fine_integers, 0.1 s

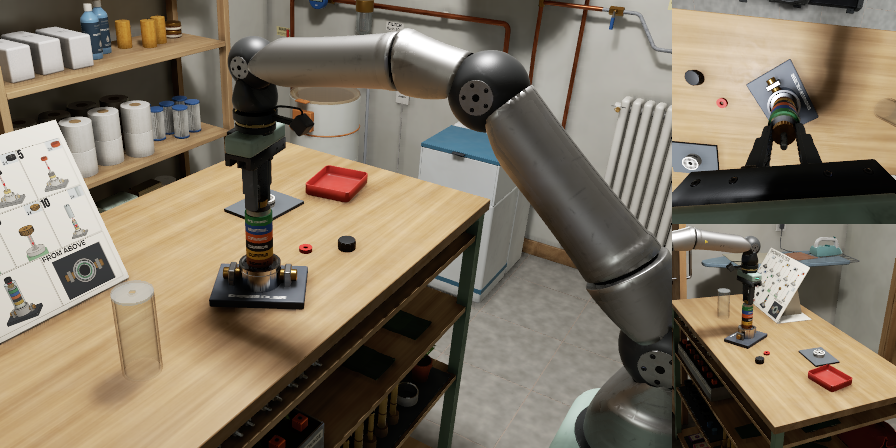R 676 23 178, 0 0 -100, -17 98 0, 29. Camera 14 778 651, 49 -74 -46, -82 -57 3
67592,2310,17754,-2734,31288,-3,2871

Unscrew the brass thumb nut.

67447,2271,17741,-9962,29786,0,0
